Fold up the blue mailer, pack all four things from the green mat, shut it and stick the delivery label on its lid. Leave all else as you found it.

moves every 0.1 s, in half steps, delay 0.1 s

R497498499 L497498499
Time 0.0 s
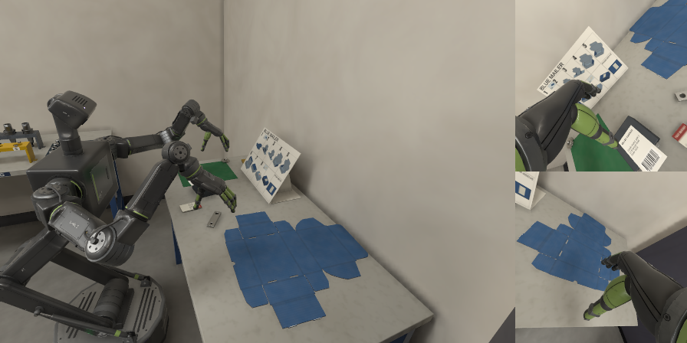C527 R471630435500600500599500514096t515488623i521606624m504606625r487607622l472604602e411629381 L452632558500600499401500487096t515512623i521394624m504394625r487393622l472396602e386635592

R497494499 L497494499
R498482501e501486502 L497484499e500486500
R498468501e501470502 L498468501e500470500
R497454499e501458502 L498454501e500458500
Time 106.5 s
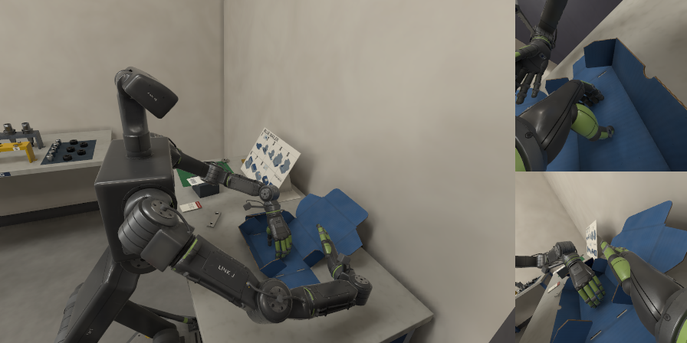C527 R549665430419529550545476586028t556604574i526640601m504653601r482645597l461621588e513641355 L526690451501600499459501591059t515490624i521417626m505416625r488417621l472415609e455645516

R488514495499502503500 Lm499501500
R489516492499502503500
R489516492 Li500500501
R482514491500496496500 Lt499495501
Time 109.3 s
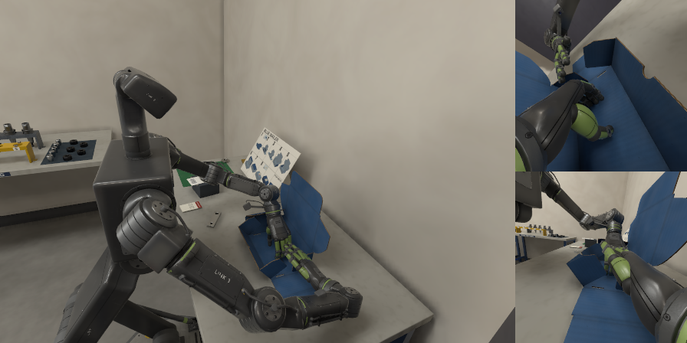C527 R534685416432565532488446583028t556604574i526641601m504653601r482645597l462624583e510645352 L526691451501600499459501591056t515489624i521418625m504418625r488417621l472415609e456645516

Rl490492507 L496476502
Ri501505494 L496440502
Rl490492507 L500416500496496496500t501501500m500499500
Rl489492507 L497418499495490494500e499472525
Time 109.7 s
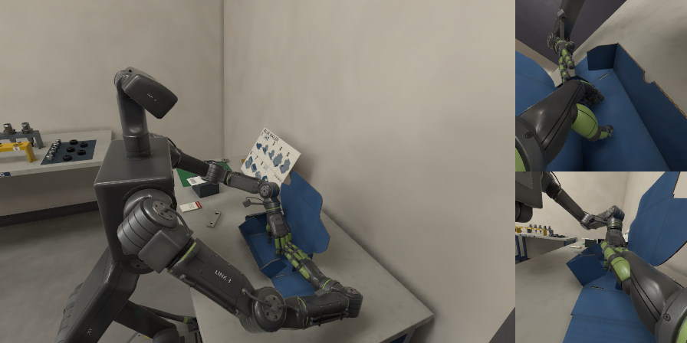C527 R534685416432566532487446583028t556604574i526641600m504653601r482645597l462624584e510645352 L525682452501600499459502591055t515488624i521418625m504418625r488417621l472415609e456642518

Ri500499500 L494428501488482490500t500501500
Rl489492507 L487440502484476486500
Ri500503496l489492506 L475452499483474484500
Rl489491507 L462460496485472483500
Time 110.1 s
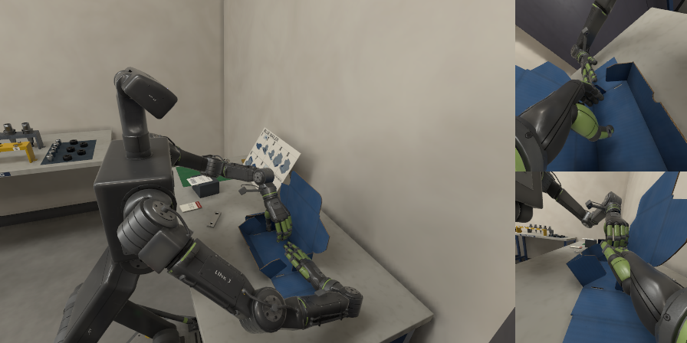C527 R534685416432566532487446583027t556604574i526638603m504653601r482645597l461624584e510645352 L523667451512599489445516582056t515489624i521418625m504417625r488417621l472415609e450640525

Rl489490508 L450472494483472484500
Rl488492505 L443484493483474484500
L442490491483474484500
L442494491483472484500
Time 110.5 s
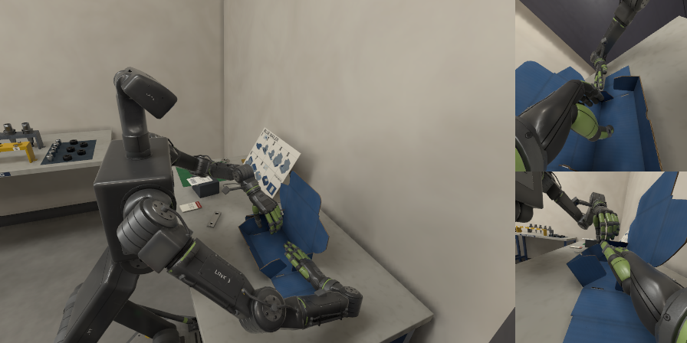C527 R534685416432566532487445583028t556604574i526641601m504653601r482645597l460622586e510645352 L513663450526595482434531569056t515489624i521418625m504417625r488417621l472415609e434646529

Ri500499500 L441498489483472484500
Ri500503496 L442502491485472483500
L449516492485474483500
L460532495485474483500
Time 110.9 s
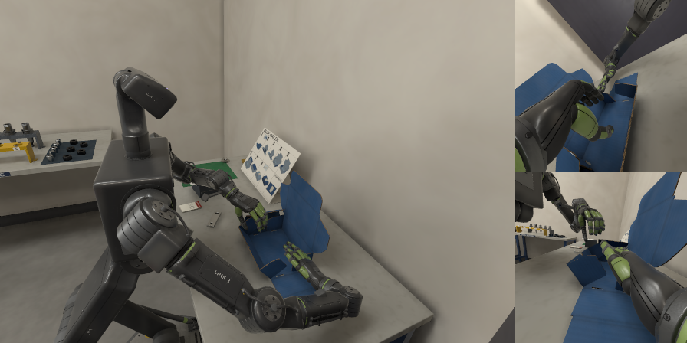C527 R534685416432566532487445583028t556604574i526639602m504653601r482645597l459623585e510645352 L501662447541588477427547549056t515489624i521418625m504417625r488417621l472415609e413655525

L476550496486476485500
Ri501503496l491493506 L490560498489480487500
Ri500499500 L499544498
Ri501503496l491492506
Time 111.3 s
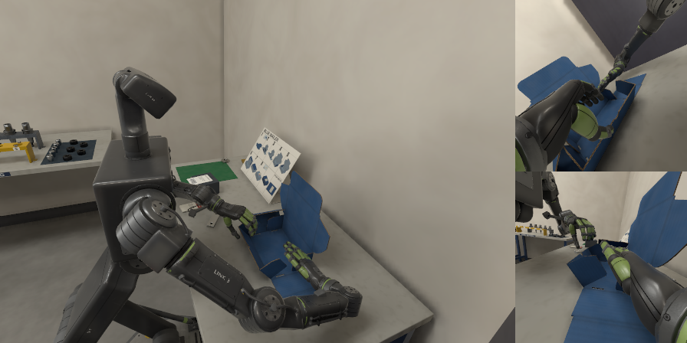C527 R534685416432566532487446583028t556604574i526641601m504653601r482645597l459624584e510645352 L496672447554581476426559532056t515489624i521418625m504417625r488417621l472415609e395662514

Rl491493505
Rl491493505 L504500503
Rl492493505
hold
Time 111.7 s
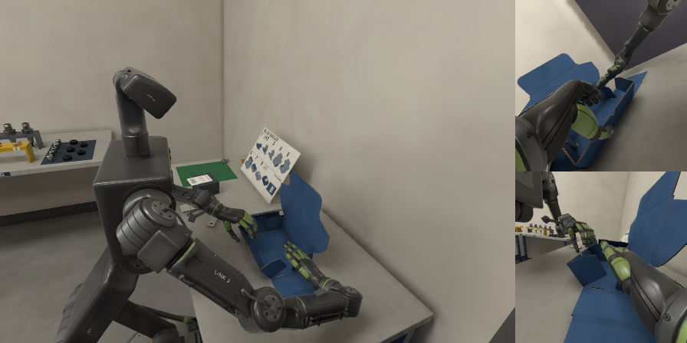C527 R534685416432566532487446583028t556604574i527641600m504653601r482645597l459623585e510645352 L496673447554581477426559532056t515489624i521418625m504417625r488417621l472415609e395662514

Ri500499500
Ri500503496l492492506 L510500502500498500500
L518498505501498502500
Rl492493506 L521498507
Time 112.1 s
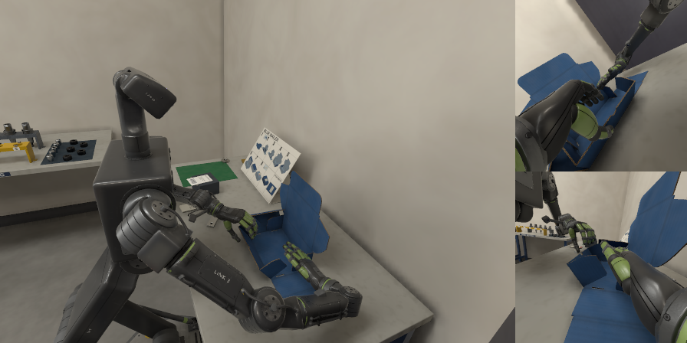C527 R534685416432566532487446583028t556604574i526640601m504653601r482645597l459622586e510645352 L498673447554581477425558531056t515489624i521418625m504417625r488417621l472415609e396663514

L521498507499498503500
Ri500499500 L524494508500498504500
Ri500503496 L526486507504500507500
Rl493493506 L529484508504500509500
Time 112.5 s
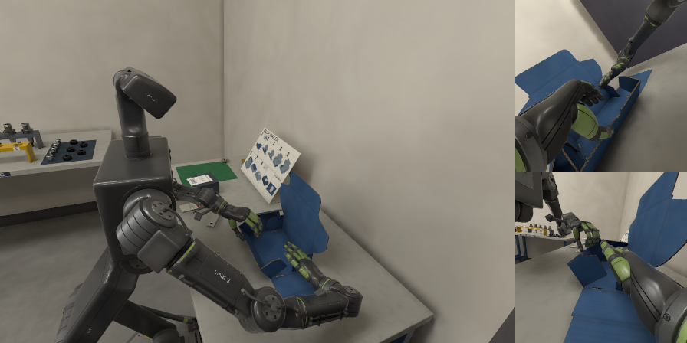C527 R534685416432566532487446583028t556604574i526640602m504653601r482645597l458623585e510645352 L503671449551584479423555532057t515490624i521418625m504417625r488417621l472415609e403663515

L529486510502500508500
L529490510504500507500
Ri500499500l494493506 L529492510504500507500
R496514497i501502497l495492506 L529492510504500507500
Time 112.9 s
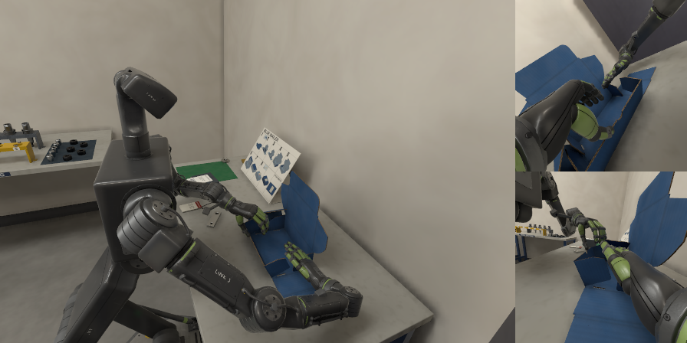C527 R534685416432566532487446583028t556604574i526640601m504653601r482645597l459623585e510645352 L508669451546586481420550533058t515491624i521418625m504417625r488417621l472415609e412662518

Ri501503496 L529496510504500507500
Rl495493506 L519498506t499497500
Rl495492507 L508500503
Rl495492507 Lt499496501
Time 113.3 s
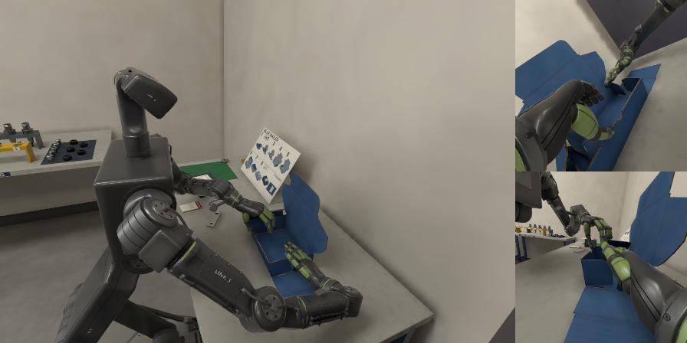C527 R534685416432566532488446583028t556604574i527640601m504653601r482645597l459622585e510645352 L512669452543588482418547534058t516491624i521418625m504417625r488417621l472415609e418661519

Ri500503496l496492508
Lt499496500
L504506500
Rl496493507 L507512501
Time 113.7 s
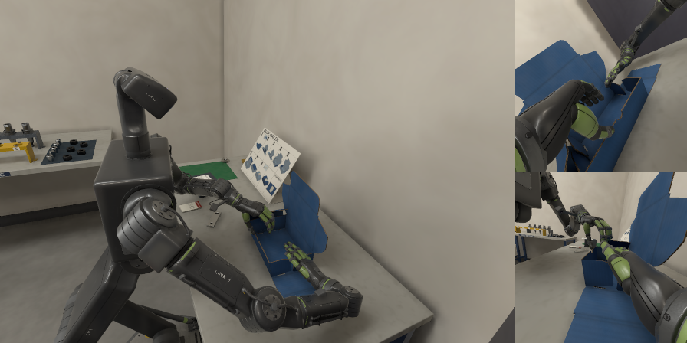C527 R534685416432565532488446583028t556604574i526640601m504653601r482645597l460622586e510645352 L512669453543588482418547534057t515489625i521418625m504417625r488417621l472415609e418661519

L511510504t499497500
L515508504
Rl496493506 L518506505
L517504503t499501500
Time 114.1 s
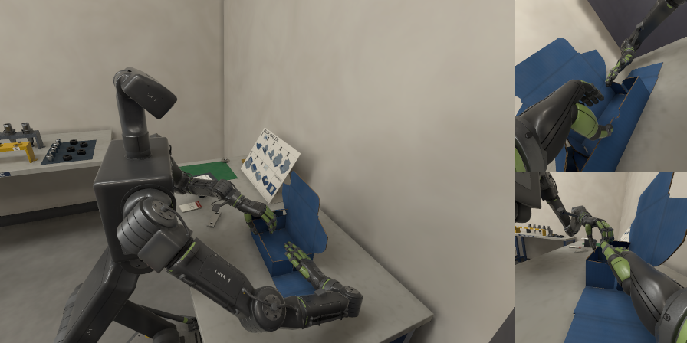C527 R534685416432565532488446583028t556604574i526640601m504653601r482645597l460623585e510645352 L515670453543588482418547534055t515487624i521418625m504417625r488417621l472415609e419660519

Rl496493507 L511500504
hold
Rl496493507
Rl496493507 Lt498499500
R496514497492500506500
R497518499496500497500 L499502498t498500500
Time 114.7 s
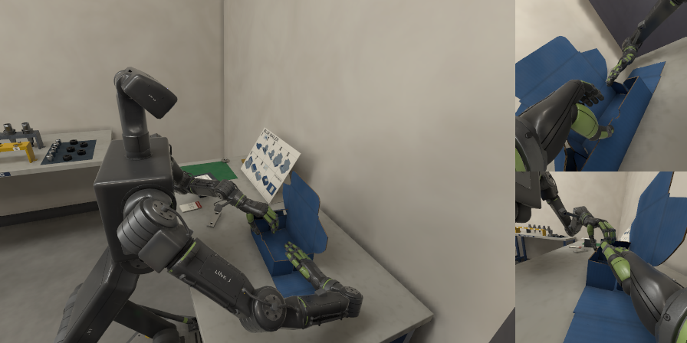C527 R534685416432565532488446583028t556604574i526641601m504653601r482645597l461623585e510645352 L516670454543588482418547534056t515489624i521418625m504417625r488417621l472415609e420660519

R501524502502502490500 L496502497
R504526503505502487500 L495500498
R504526504504502485500 L495498498
R504526504505502484500 L497500499
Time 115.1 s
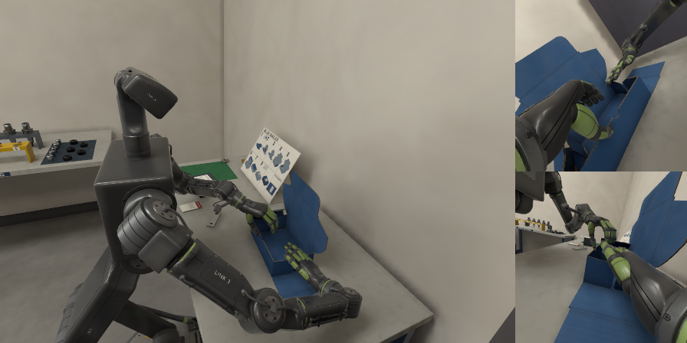C527 R536688417440571537482442580028t556604574i526641601m504653601r482645597l461623585e509646351 L515670453543588482418547534057t515490624i521418625m504417625r488417621l472415609e419661519

R506526504505502484500
R506526504505502484500l495494505 Lt499498500
R506524504507502483500 Lt500498500
R506524504507504483500l495494505 Lt500497500
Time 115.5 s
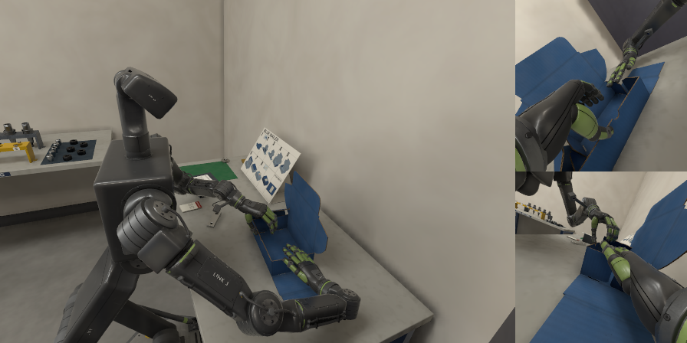C527 R538691419452576545473439574028t556604574i526641601m504653601r482645597l460623585e508647351 L515670453544588482418547534058t514491624i521418625m504417625r488417621l472415609e419661518

R506524504506504481500
R506526504506502481500l498495505 L499498498t501497500
R504526503506502481500i501502497
R503528505506502481500l499495505 Lt501500500
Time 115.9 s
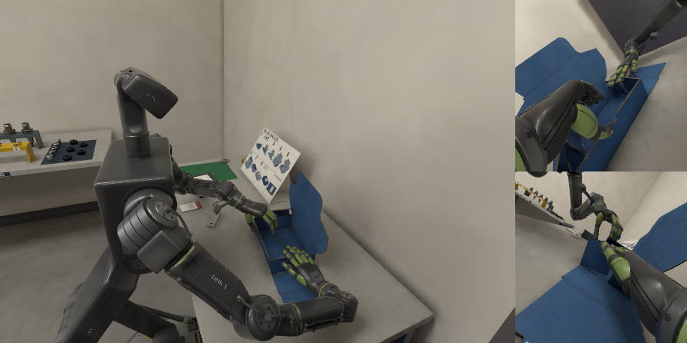C527 R541694420465577553464437569030t556604574i525644596m504653601r482645597l458621586e506649350 L515670453544588482418547534056t514488624i521418625m504417625r488417621l472415609e419661518

R502530504505502482500i503499500l500496504e496504500
R498528501501500488500i504496503e498502501 Lt500501500
Ri504496504l501497504 L498492501t500501500
Ri505495504 L497460504
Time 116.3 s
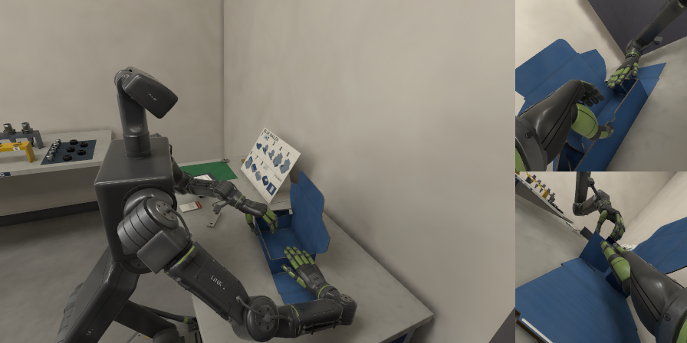C527 R543696421474576559459436565031t556604574i521647592m504653601r482645597l458622586e506649350 L515670453543588482418547534056t515489624i521418625m504417625r488417621l472415609e419661519

Rl502496504 L498430510500502500500
Ri507495504l502496504 L499434530500512500500
Ri507495505 L502456553497522499500
Ri507494506l501496505 L503478570497530499500
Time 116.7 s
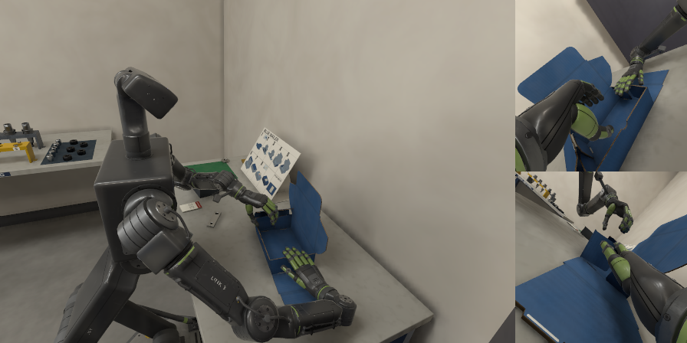C527 R543696421474577559459436565031t556604574i525646591m504653601r482645597l460623585e506650350 L515659457543588480421547539056t515489624i521418625m504417625r488417621l472415609e422650529

Ri507494507l500495506 L502488572497534499500e480382581
Ri506494508l500495506 L504490567497530499500
Ri505494508 L507490564497524499500e487436533
Ri503493509l500495505 L505496560497524499500e488484508
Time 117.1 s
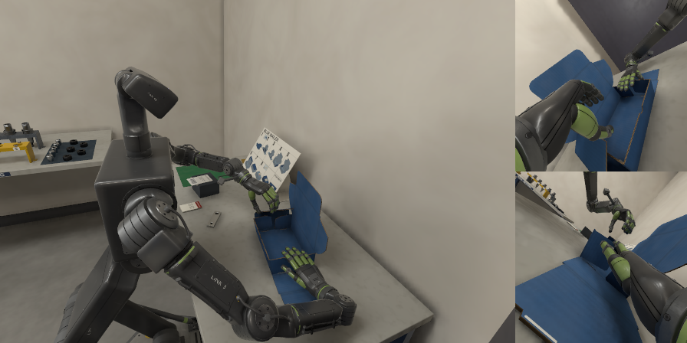C527 R543696421474577559459436565031t556604574i528646591m504653601r482645597l460623585e506649350 L516656472537588469431548554056t515489624i521418625m504417625r488417621l472415609e418631541

Ri503492510 L503500565497530499500e494512496
L500508567497534499500
Ri503490512 L496518564496536497500
L490530561498532496500
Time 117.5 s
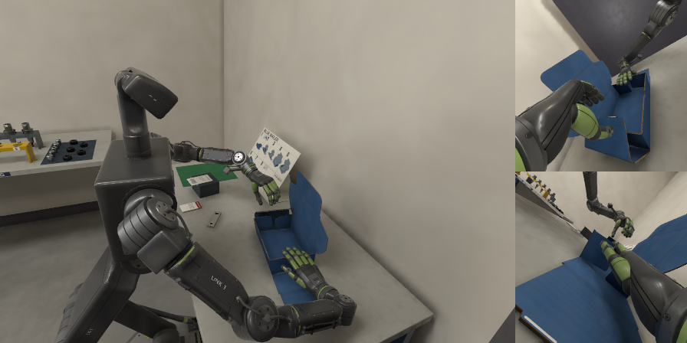C527 R543696422474577559459436565031t556604574i527646593m504653601r482645597l461622586e506650350 L516658488529586459448551569056t515489624i521418625m504417625r488417621l472415609e418634540

Rl500497503 L486540558499524498500
Ri504492509 L486540549500516500500
Ri504491510l499497503 L491524527
Ri505491510
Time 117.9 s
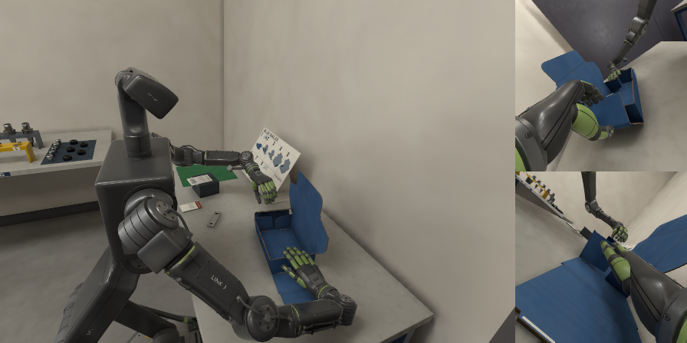C527 R543696422473576559459436565031t556604574i526646594m504653601r482645597l461622586e506650350 L514665498525585455458552574056t515489624i521418625m504417625r488417621l472415609e420637538

hold
Ri505490511
hold
Ri505489512
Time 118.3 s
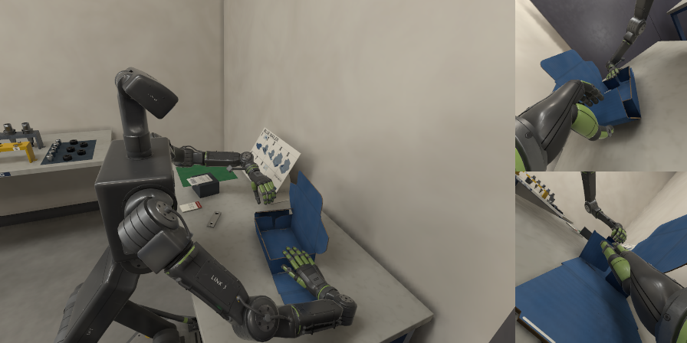C527 R543696422473576559460436565031t556604574i526645594m504653601r482645597l461622586e506650350 L513665498525586455457552574056t515489624i521418625m504417625r488417621l472415609e420637538

R495520498i505488512 L512504501500502500500
R499520498i506488512 L526510503500506500500
R502520499l499498503 L532516502500508500500
R504520500i506490510 L532520502500508500500
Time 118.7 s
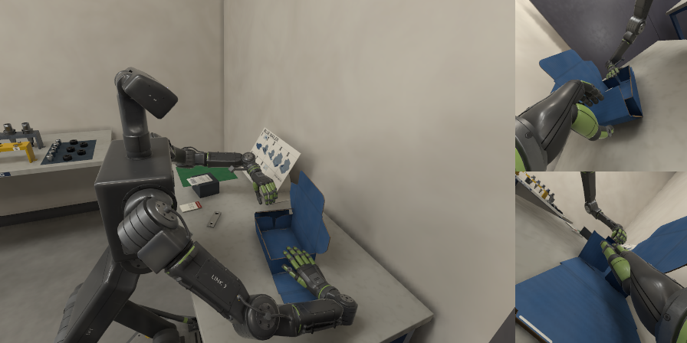C527 R544696422473576559459436565029t556604574i526642598m504653601r482645597l461623585e507649351 L517667499524586454460552575056t515489624i521418625m504417625r488417621l472415609e426639536

L525524497500506500500
L516528488502508499500
Ri504494506l499494507 L512520474502510499500
L515508463500514500500
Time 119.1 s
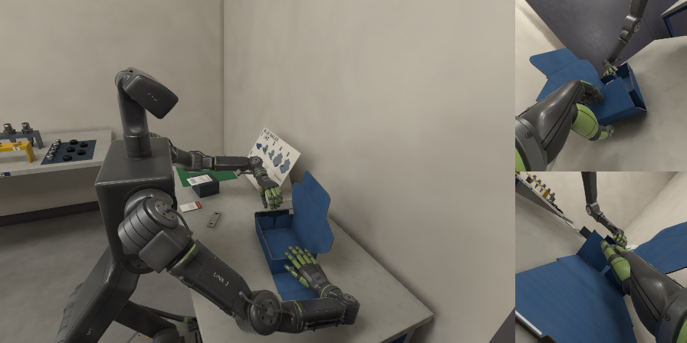C527 R545696422474577559459436565028t556604574i528640601m504653601r482645597l460625582e507648353 L522672497521586453465552578056t515489624i521418625m504417625r488417621l472415609e433642532

Rl499494507 L516502456500516500500
Ri503494506l499494506 L518504455500516500500e540498482
Ri503494506 L517508458502514499500
Rl498494506 L514510462504514500500
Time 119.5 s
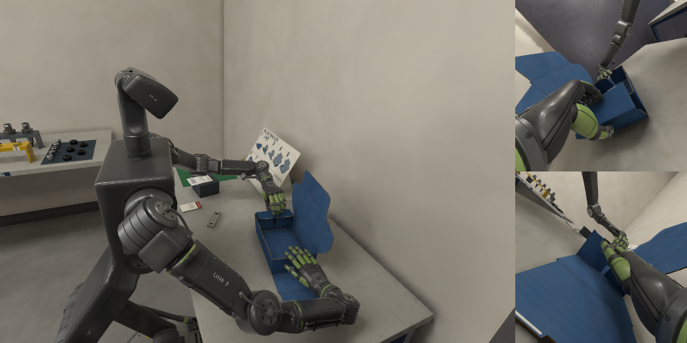C527 R545696422474577559459436565028t556604574i527641600m504653601r482645597l461624584e507648353 L525674488516586451474552581057t515489624i521418625m504417625r488417621l472415609e442642528

Ri503494506l498494506 L509502469513510505500
Ri503494505 L507490479523504506500
Ri503495505 L505486484528500506500
Rl499494507 L504490485530500507500
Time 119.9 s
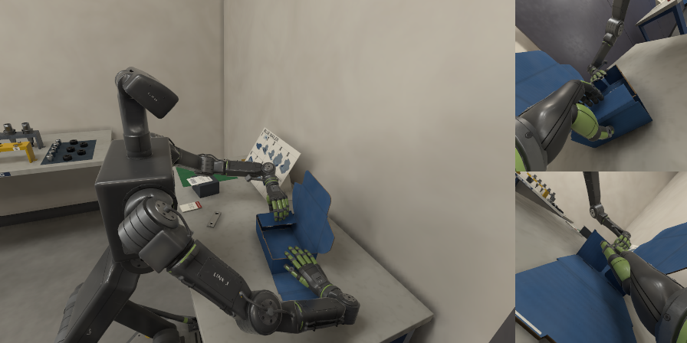C527 R545696422474577559458436565028t556604574i527641600m504653601r482645597l460624584e507648353 L527674483510591461477541588058t515490624i521418625m504417625r488417621l472415609e446639528

R494520496i504497503 L503504487530500507500
Ri504497503 L502518490529500508500t500498500
Rl499492508 L501518493521500505500
Ri503497503 Lm500500501
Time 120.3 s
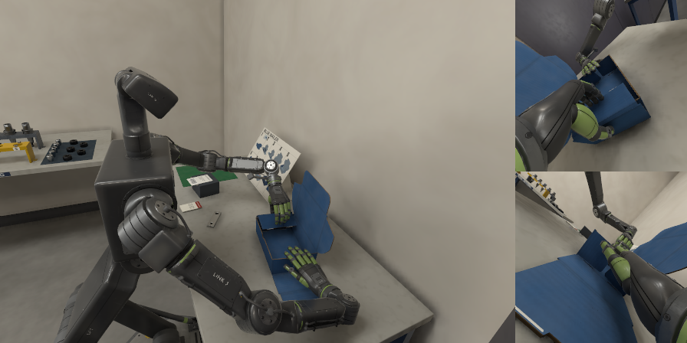C527 R545696422474577559458436565029t556604574i527643598m504653601r482645597l459624583e507648353 L528676481505598481475519595057t515490624i521418625m504417625r488417621l472415609e450636528

Rl499492508
Rl499492508
Rl499492508 Li500504501m500504500r500504500l500503500
L500504500502498495500i500505501m500505500r500505500l500504500
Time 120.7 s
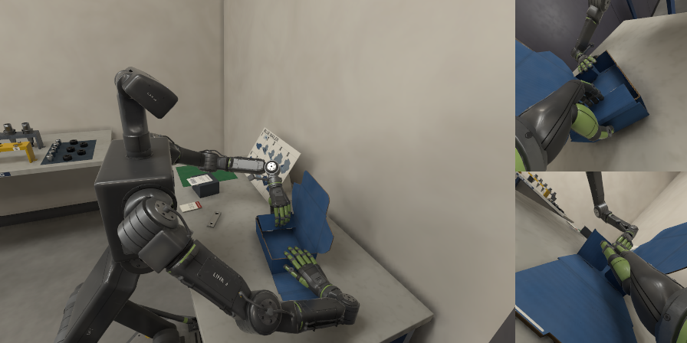C527 R545696422475577559458436564029t556604574i527643597m504653601r482645597l460623585e507648353 L528677481505598483475518595057t515490624i521418625m504417626r488417621l472415609e450636528

Rl499492509 L498508501504498489500t499500500i500505500m500500499r500505500l500504500
Ri502497504 L499510503505498487500t499500500i500505500r500505500l500504500
L500512504505498487500t500492499i500504499m500503499r500506500l500506500
Rl500492508 L500512504506498486500
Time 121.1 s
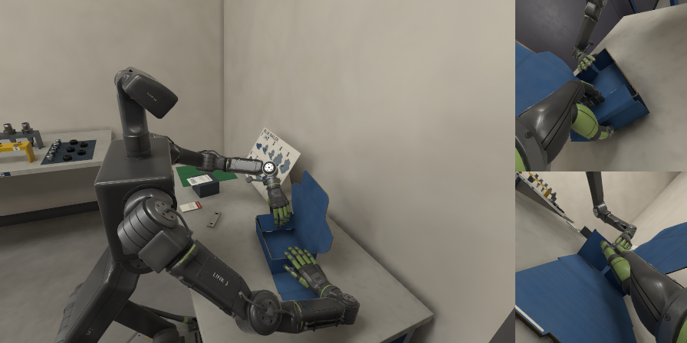C527 R545696422475577559457436564030t556604574i527644596m504653601r482645597l460624584e507648353 L528679482512598486475517595054t514489624i521423626m504418625r488423621l473420610e446638529

Rl500491509 L500512504506498486500i499504499l500504500
L501510506505498487500t501495500i499505500m500503500r500503500l500503500
Ri503495505l499492508 L501506506505498487500t500496500i500506500m500503500l500503500
L500504504505498487500t500496500i500505500m500503500r500503500l500503500
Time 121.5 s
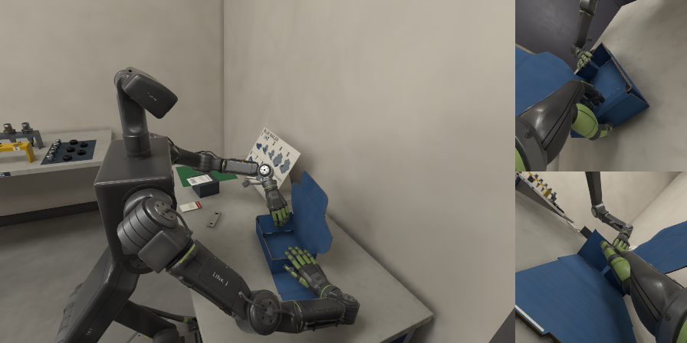C527 R545696422475577559457436564030t556604574i527644596m504653601r482645597l461623585e508648353 L528681483522597489475516596042t515481624i521425625m504424625r488428621l473426609e442639530

Ri503496504 L498504505505498487500t500496500i500505499m500503500r500503500l500503500
L498506505503498487500t500496500i500505499m500503500r500503500l500503500
Ri503497502 L499506507503498487500t500497500i500506499m500503500r500503500l500503500
L501504506503498487500t500497500r500503500l500503500
